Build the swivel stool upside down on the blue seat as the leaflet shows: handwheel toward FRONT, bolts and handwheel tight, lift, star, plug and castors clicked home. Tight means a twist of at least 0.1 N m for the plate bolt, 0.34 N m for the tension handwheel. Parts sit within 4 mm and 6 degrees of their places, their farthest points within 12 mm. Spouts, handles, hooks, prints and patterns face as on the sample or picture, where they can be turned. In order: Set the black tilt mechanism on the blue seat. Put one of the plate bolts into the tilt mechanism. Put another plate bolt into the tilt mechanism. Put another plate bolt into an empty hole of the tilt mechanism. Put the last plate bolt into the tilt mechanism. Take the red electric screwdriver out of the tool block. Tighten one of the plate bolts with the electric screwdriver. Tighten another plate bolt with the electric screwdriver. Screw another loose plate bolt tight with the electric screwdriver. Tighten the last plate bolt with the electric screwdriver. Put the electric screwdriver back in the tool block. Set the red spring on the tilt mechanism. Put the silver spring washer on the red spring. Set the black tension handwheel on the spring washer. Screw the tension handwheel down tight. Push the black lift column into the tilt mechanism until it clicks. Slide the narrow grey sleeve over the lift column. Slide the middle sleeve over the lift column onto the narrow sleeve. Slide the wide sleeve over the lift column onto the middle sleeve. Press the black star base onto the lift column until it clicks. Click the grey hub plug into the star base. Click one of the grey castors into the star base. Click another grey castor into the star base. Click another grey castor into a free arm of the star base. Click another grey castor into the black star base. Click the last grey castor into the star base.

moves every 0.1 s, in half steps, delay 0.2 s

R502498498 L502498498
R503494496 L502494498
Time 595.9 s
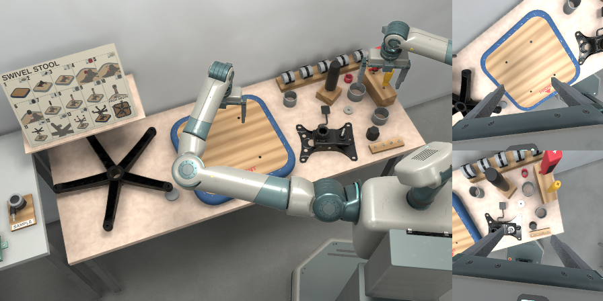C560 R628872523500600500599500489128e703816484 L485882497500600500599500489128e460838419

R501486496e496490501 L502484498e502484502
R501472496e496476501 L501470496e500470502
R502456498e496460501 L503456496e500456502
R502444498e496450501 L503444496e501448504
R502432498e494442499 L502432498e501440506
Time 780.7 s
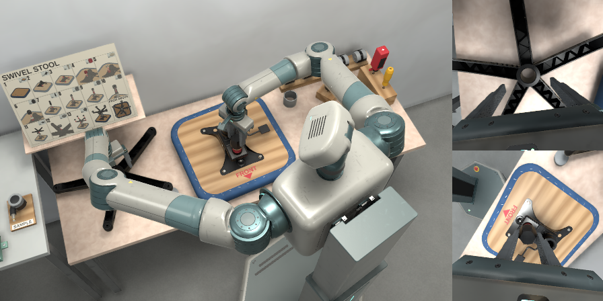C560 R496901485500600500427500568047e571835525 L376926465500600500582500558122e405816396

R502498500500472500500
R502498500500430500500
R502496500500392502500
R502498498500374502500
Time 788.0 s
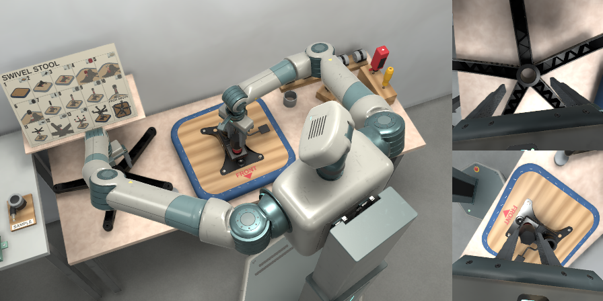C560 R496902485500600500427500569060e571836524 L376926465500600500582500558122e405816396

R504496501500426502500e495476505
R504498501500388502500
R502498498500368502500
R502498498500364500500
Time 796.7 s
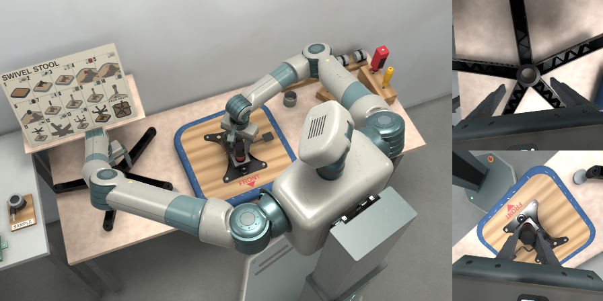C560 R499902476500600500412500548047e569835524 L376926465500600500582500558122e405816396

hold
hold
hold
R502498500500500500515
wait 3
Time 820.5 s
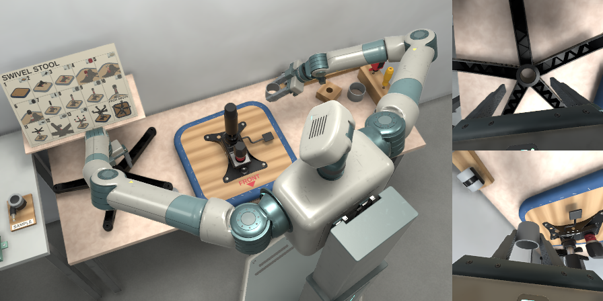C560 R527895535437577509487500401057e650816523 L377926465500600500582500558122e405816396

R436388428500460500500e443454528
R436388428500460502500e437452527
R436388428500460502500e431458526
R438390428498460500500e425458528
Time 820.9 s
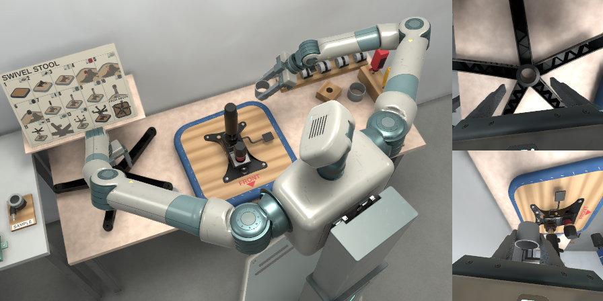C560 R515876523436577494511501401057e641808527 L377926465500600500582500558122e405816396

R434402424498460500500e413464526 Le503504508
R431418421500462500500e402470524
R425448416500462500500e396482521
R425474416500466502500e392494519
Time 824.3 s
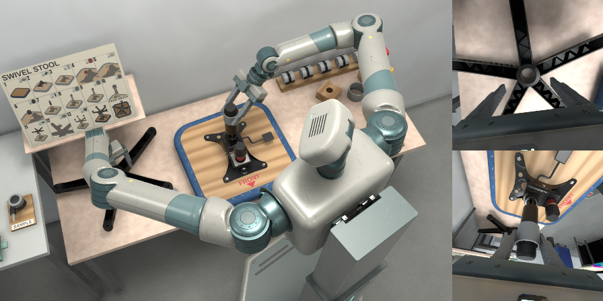C560 R489880494446576464556500417057e608816533 L376926465500600500582500558122e405816396

R502588498
R502586498
R502576500e489542490
R502564498e487532492
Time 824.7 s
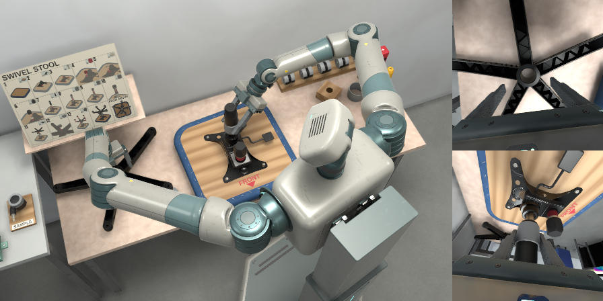C560 R489896494446576464556500417057e606825532 L376926465500600500582500558122e405816396

R502544498
R502526498
hold
hold
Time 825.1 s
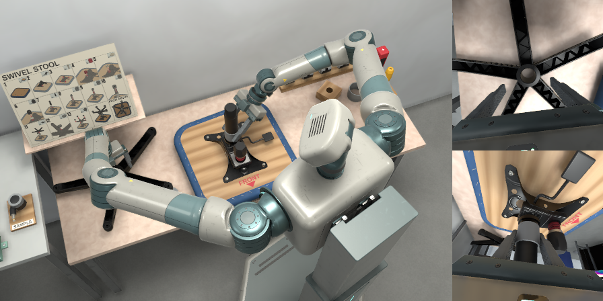C560 R489907494446576464556500417057e605830530 L376926465500600500582500558122e405815396

hold
hold
R502498498500500500519
hold
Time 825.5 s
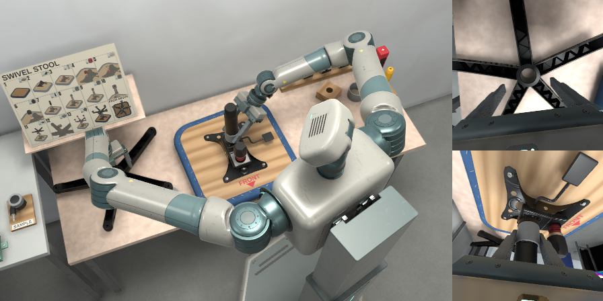C560 R489908494446576464556500417057e605830530 L376926465500600500582500558122e405816396

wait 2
R502496500
R506490503
R513480508503500496500
R524468514505500491500
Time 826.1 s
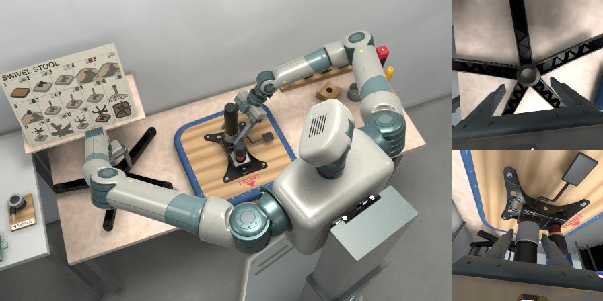C560 R489908494446576464556500417076e605830530 L376926465500600500582500558122e405816396

R537458522511500483500
R550448530518500474500
R562446535521500469500
R569446540523500465500
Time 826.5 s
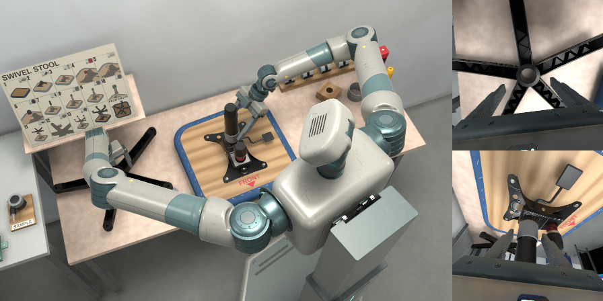C560 R494901498453582469556500417076e607822532 L376926465500600500582500558122e405816396

R581456540521500467500
R592470538518502470500e521436505
R608490534516502476500
R621508530511504483500
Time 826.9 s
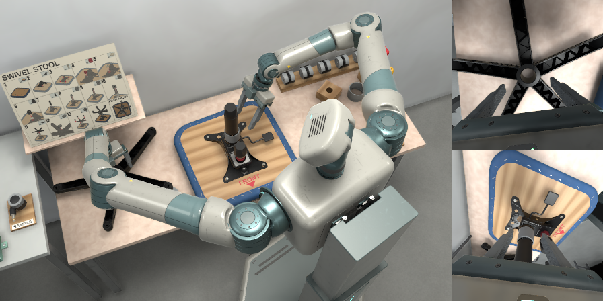C560 R507894505470593480555500417076e609809534 L376926465500600500582500558122e405816396

R631522527506504487500
R634530525505504491500
R636532524505504491500
R636532524505504493500e608500469
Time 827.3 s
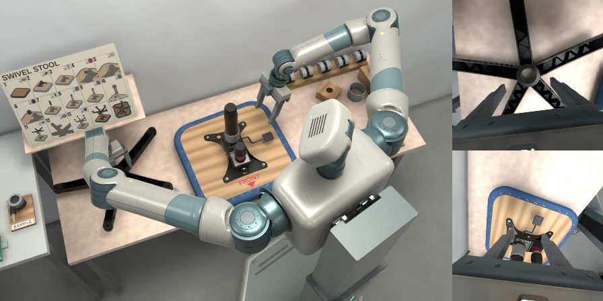C560 R529896510477596486553500415076e625807532 L377926465500600500582500558122e405816396

R636532524503504492507
R636532524503504492500
R634532522503504492500
R636534522505506491500
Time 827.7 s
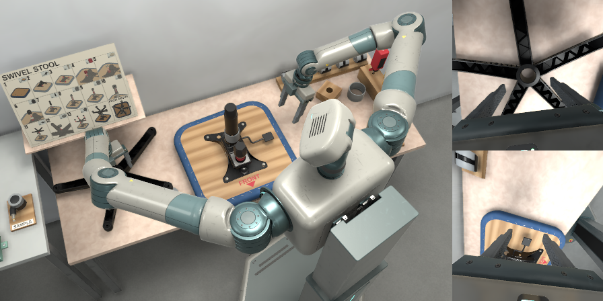C560 R552902515481598489551500414083e645807526 L377926465500600500582500558122e405816396

R636532524505506491500
R634532523505506491500
R634532523503504490500
R634532523503504492500
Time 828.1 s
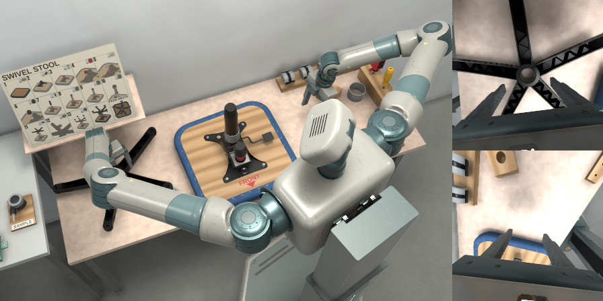C560 R576908519485599492548500412083e663808515 L377926465500600500582500558122e405816397

R636532524503504492500
R636532524505504491500
R636532524505504491500
R636532524505506491500
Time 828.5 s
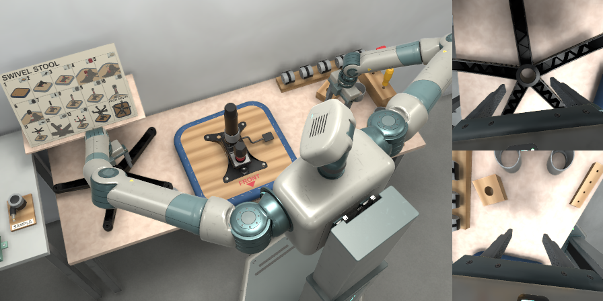C560 R599914524490599494546500411083e678808504 L377926465500600500582500558122e405816397

R634530523503506492500
R634530523503506492500
R632530523505504491500
R630532523505504491500
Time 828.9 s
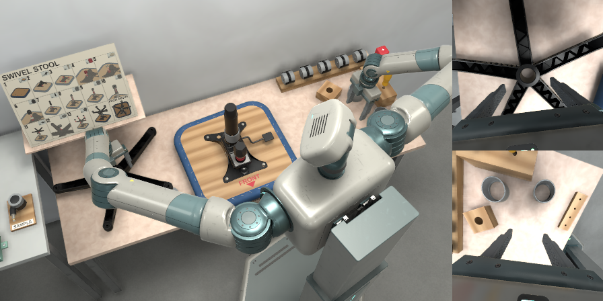C560 R622920528494600497543500410083e687806493 L377926465500600500582500558122e405816397

R616532521505504493500e521498469
R595530516503504494500e511502479
R565524509e503506490
R538516505503502496500e500504500
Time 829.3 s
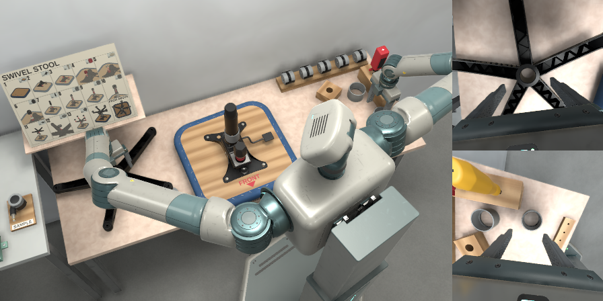C560 R643926532498600499541500409083e692805487 L377926465500600500582500558122e405816397

R516510502
R504506499
R500500498
hold
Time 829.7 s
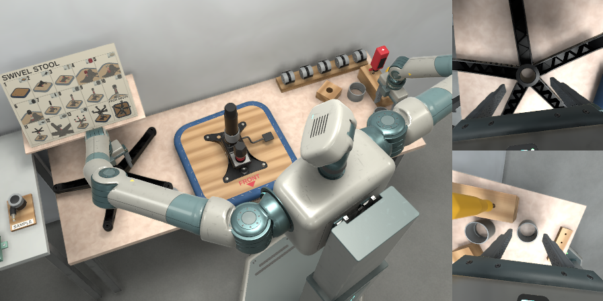C560 R648929533500600500540500408083e692805486 L377926465500600500582500558122e405816397

hold
hold
hold
R496496497
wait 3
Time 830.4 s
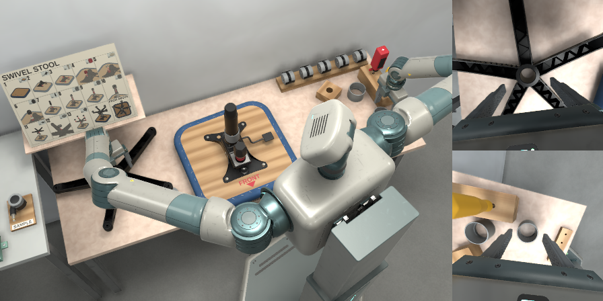C560 R648929533500600500540500408083e692805486 L377926465500600500582500558122e405816397

hold
R498504498e497514504
R498512498
R499526496
R500536498
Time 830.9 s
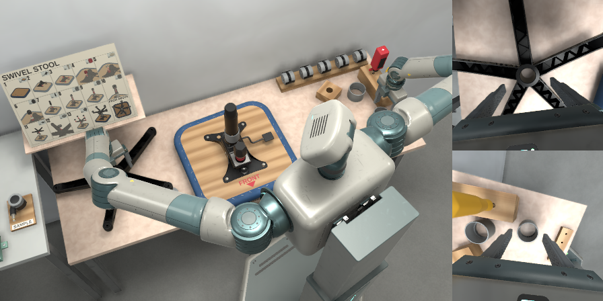C560 R647930533500600500540500408083e692806486 L377926465500600500582500558122e405816396

R500536498
R500526498
R500512498
R501504496
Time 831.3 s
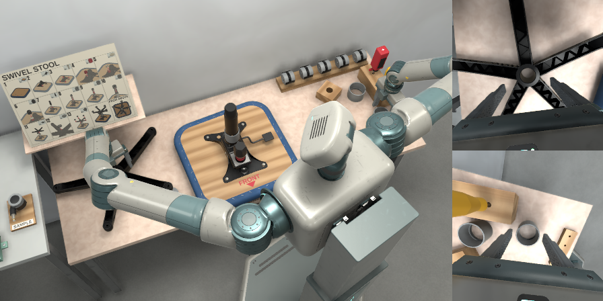C560 R647936533500600500540500408083e690808490 L377926465500600500582500558122e405816396

hold
hold
hold
R498498500500500498477
hold
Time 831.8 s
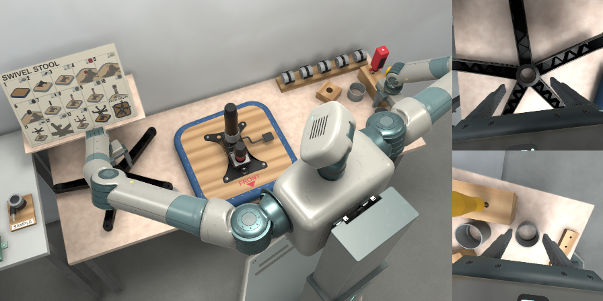C560 R647936533500600500540500408083e690808490 L377926465500600500582500558122e405816396

hold
hold
hold
hold
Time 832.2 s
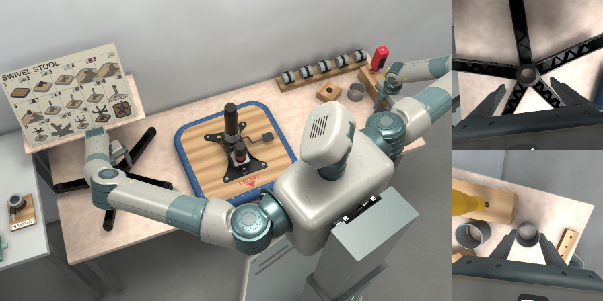C560 R647936533501600500540500408064e689808490 L377926465500600500582500558122e405816396

R500494498
R500490498
R500484498
R499476496
R491468495
R479460491
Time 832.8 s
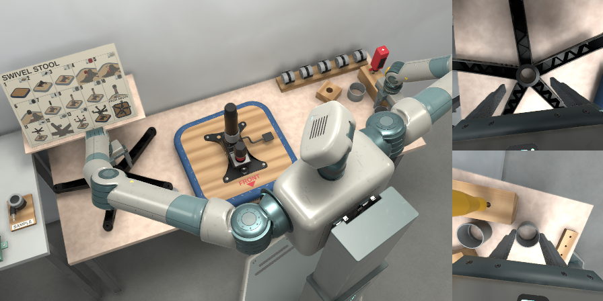C560 R647934533500600500540500408064e690808489 L377926465500600500582500558122e405816396

R457450488
R434442482
R410434479
R395430473
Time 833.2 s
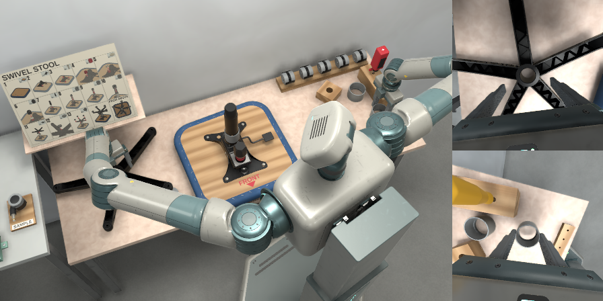C560 R641927531501600500540500408064e692807487 L377926465500600500582500558122e405816396

R387428471
R385426471
R385426471498500502500
R383426469
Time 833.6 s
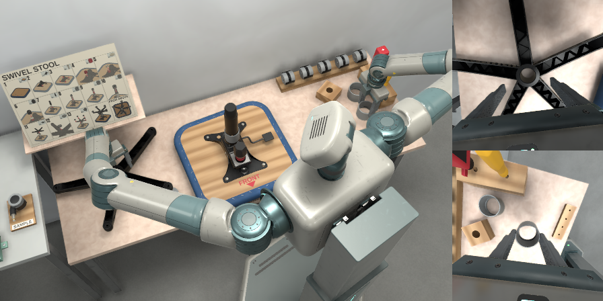C560 R622915527501600500540500408064e688807492 L377926465500600500582500558122e405816396

R385426469
R385426471e435496571
R385426471e424486576
R385426471e416484577
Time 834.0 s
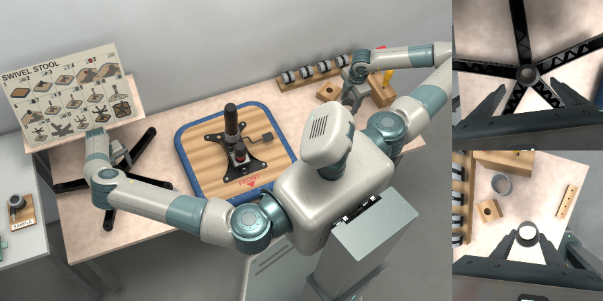C560 R602902522500600499540499408064e680807502 L377926465500600500582500558122e405816396

R385426469
R385426469
R385426471
R385426471
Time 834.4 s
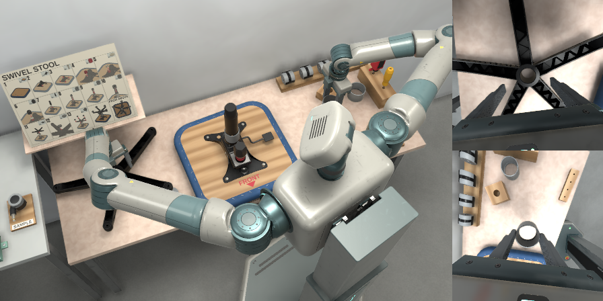C560 R582890517500600500540499408064e665804515 L377926465500600500582500558122e405816396

R385428471e378464563
R385426471
R385426471
R385426469
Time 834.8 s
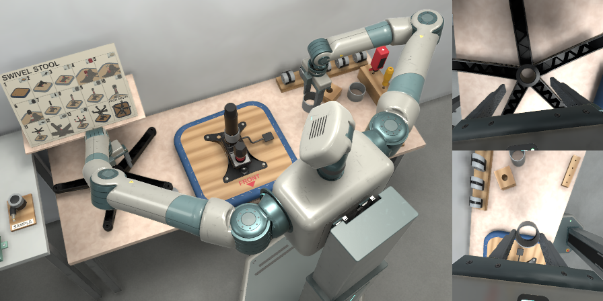C560 R562877513501600499540499408064e645799526 L377926465500600500582500558122e405816396

R385426469
R385426469e369450523
R385426471
R387428471
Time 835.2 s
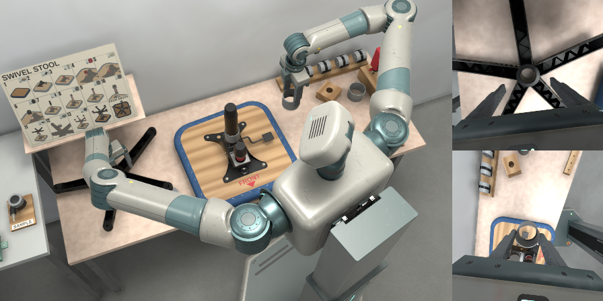C560 R542864508500600499540499408064e623791532 L376926465500600500582500558122e405816396

R387430471
R385432469
R383442469e373458486
R381454469
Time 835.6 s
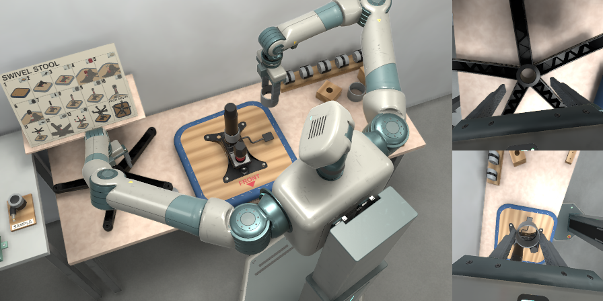C560 R521852503501600499540499408064e601783532 L376926465500600500582500558122e405816396

R381474471
R387494471
R408508477
R434514482
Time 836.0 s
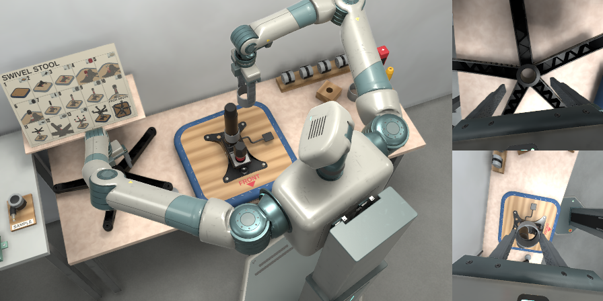C560 R500847498501600499540499408064e579778529 L376926465500600500582500558122e405816396

R463514491
R484512496
hold
hold
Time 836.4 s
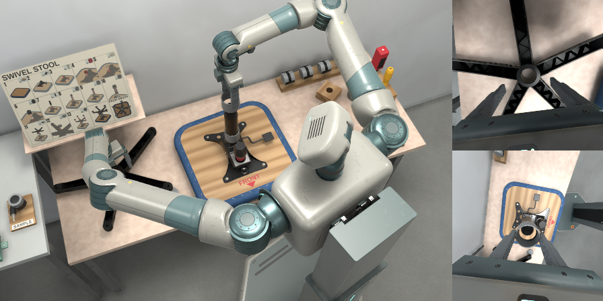C560 R491849496500600499540499408064e570780527 L376926465500600500582500558122e405816396

hold
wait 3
R506498501
R508498501
hold
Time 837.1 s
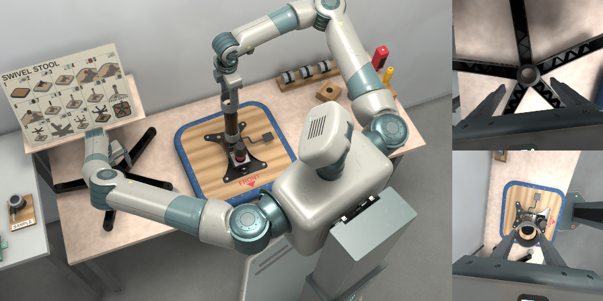C560 R491850496500600499540499408064e570780527 L376926465500600500582500558122e405816396

hold
hold
R502500498
R502500498502500500500
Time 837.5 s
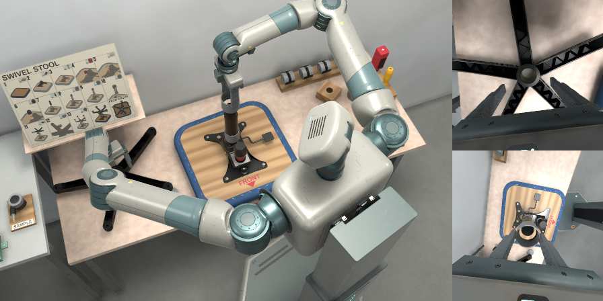C560 R491850496500600499540499408064e571780527 L376926465500600500582500558122e405816396

R502504498
R502510498
R502522498
R504534499
R504544499
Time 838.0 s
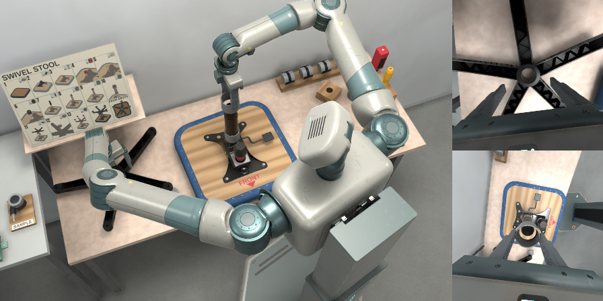C560 R491851496500600500540500408064e570781527 L376926465500600500582500558122e405816396

R504548499
R502550500
R502554500
R502560500e493534503
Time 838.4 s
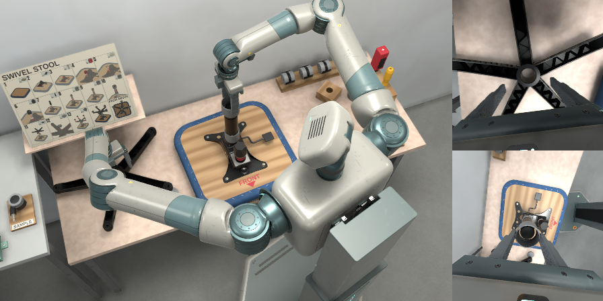C560 R491859496500600500540500408064e570786528 L376926465500600500582500558122e405816396

R504568499
R504576499
R504582499
R502586500
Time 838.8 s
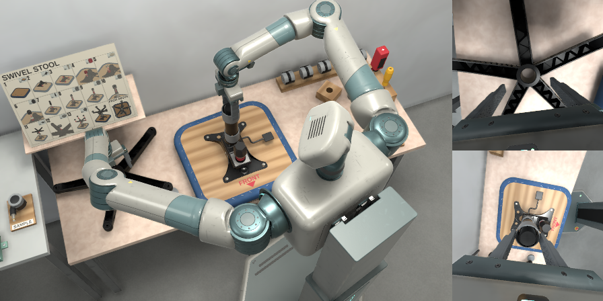C560 R491870496500600500540500408064e569792528 L376926465500600500582500558122e405816396

R502586500
R502574498
R504560499
R504540499
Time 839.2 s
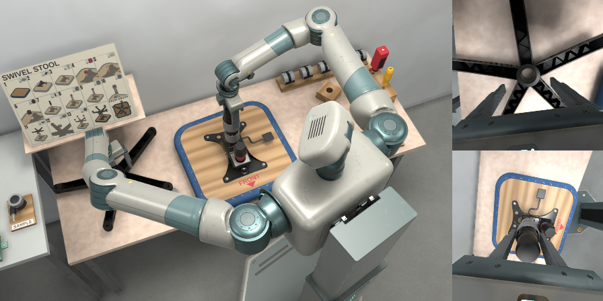C560 R491885496500600500540500408064e568802528 L376926465500600500582500558122e405816396

R502522498
R502510498
hold
hold
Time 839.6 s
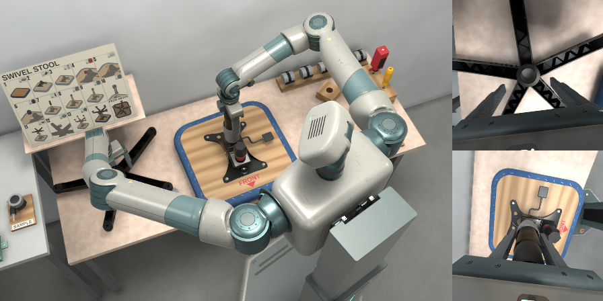C560 R491892496500600500540500408064e568806528 L376926465500600500582500558122e405816396

hold
R502498498500500500519
hold
hold
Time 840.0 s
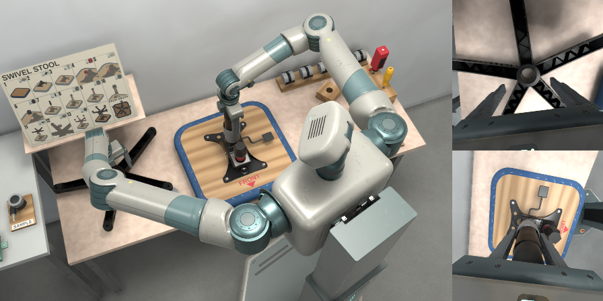C560 R491893496500600500540500408064e568806528 L376926465500600500582500558122e405816396

hold
R504498501
R506494501
R512488504
R525480510
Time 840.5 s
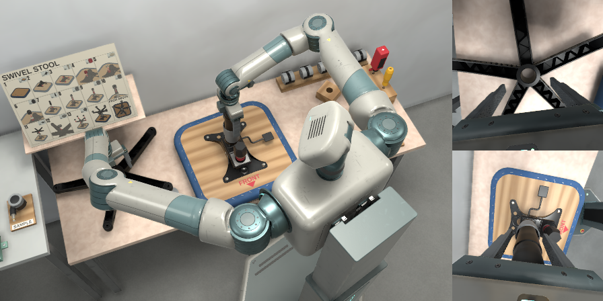C560 R491893496500600500540500408083e568806528 L376926465500600500582500558122e405816396

R540476516
R561476525e558482519
R580480532e578480519
R595490542
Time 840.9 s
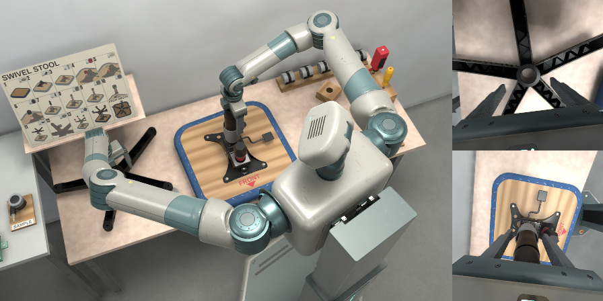C560 R497889498500600500540500408083e574803530 L376926465500600500582500558122e405816396

R604502547
R610514552
R613524555
R617532555e619514503
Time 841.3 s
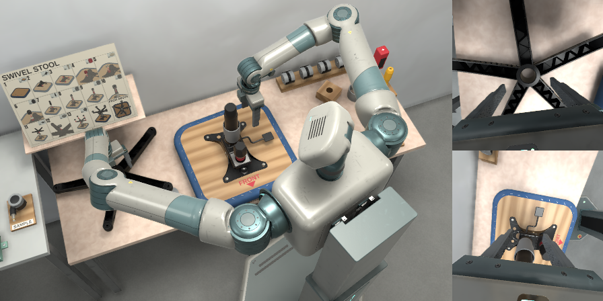C560 R514889506500600500540500408083e592802534 L376926465500600500582500558122e405816396

R617536557e620514497
R617538557e619516491
R617538557500500500507e617518485
R617538557e612512480
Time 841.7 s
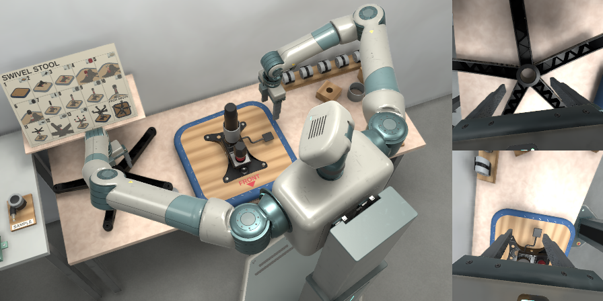C560 R534895516500600500540500408083e614804534 L376926465500600500582500558122e405816396

R615536557
R617536557
R615536557
R617536559502500498500
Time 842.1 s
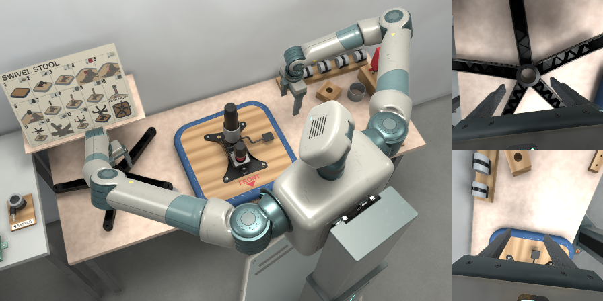C560 R554902527499600500540500409090e635806530 L377926465500600500582500558122e405816396

R615536557
R615538557
R615536557e572506462
R615536557e568502461
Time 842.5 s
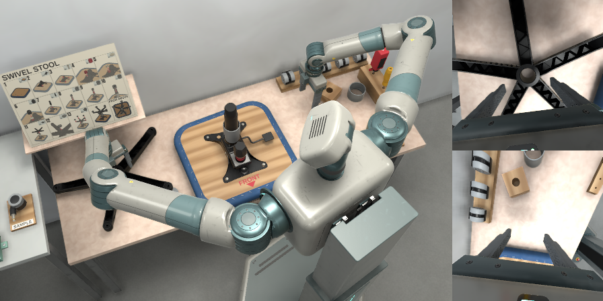C560 R574909537500600500540500409090e651809523 L377926465500600500582500558122e405816396

R615536557e560500464
R615536557e551502467
R615536559
R615536557
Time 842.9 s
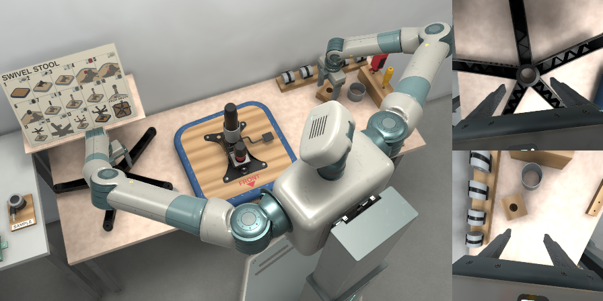C560 R594915548500600500540500409090e663809516 L377926465500600500582500558122e405816396

R615536557
R611536555
R604536551
R587534543
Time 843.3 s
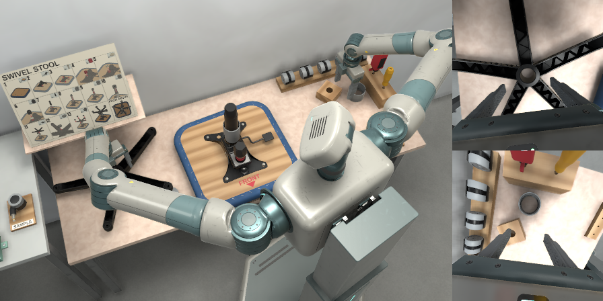C560 R613922558500600500540500409090e670811511 L377926465500600500582500558122e405816396

R566530534
R540522520
R521514509
hold
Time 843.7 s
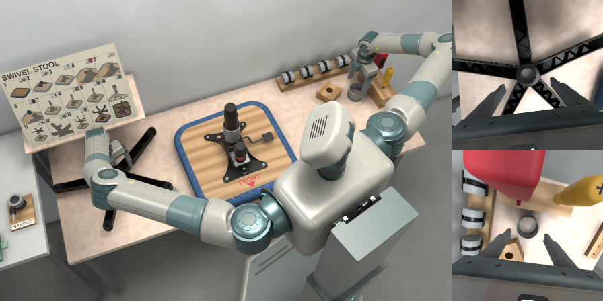C560 R626928565500600500540500409090e671812510 L377926465500600500582500558122e405816396

hold
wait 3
R496498497
R496496497
R496496497
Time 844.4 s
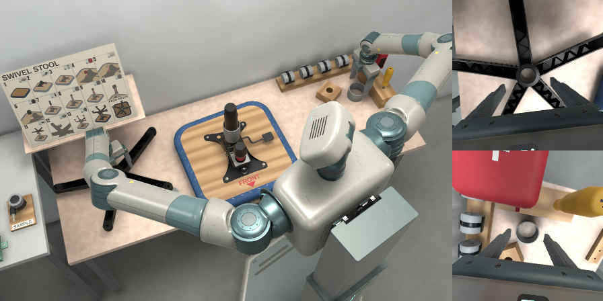C560 R627929565500600500540500409090e671813510 L377926465500600500582500558122e405816396

hold
hold
R498504498
R500512498
R500526498e480506515
